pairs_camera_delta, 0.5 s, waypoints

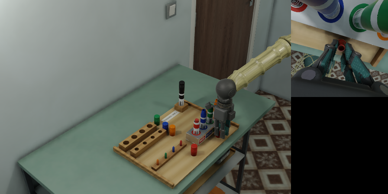R 345 158 1654, 3 83 56, 68 -43 60, 19. Camera 1105, -3 -83 -56

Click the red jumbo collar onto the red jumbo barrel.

position x=-35 y=-108 z=-81 grip=-11
